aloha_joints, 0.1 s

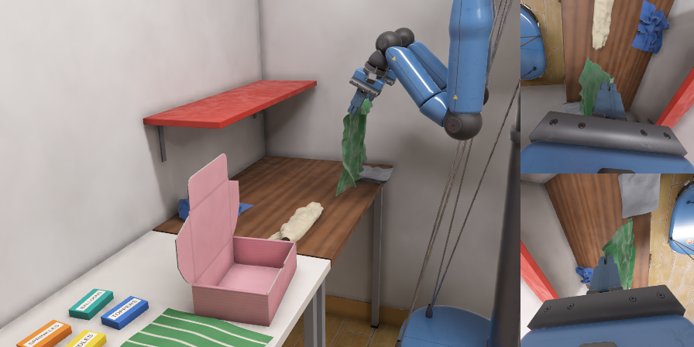R joints -23 -9 145 -11 -109 -73, 394 -129 344, 47 0 -88, -88 0 -47, 2. L joints -26 -8 144 -12 -109 -71, 394 114 344, 47 0 -88, 88 0 47, 2. Torso joints 841. Base. Camera -3 1627 642, 41 -86 -31, -91 -42 -5
[-0.450, -0.146, 2.511, -0.215, -1.911, -1.241, 0.03, -0.395, -0.163, 2.525, -0.194, -1.901, -1.280, 0.03, 0.841, 0.000, 0.000, 0.000]

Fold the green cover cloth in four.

[-0.450, -0.146, 2.510, -0.215, -1.910, -1.241, 0.00, -0.395, -0.163, 2.524, -0.194, -1.900, -1.280, 0.03, 0.842, 0.000, 0.000, 0.000]
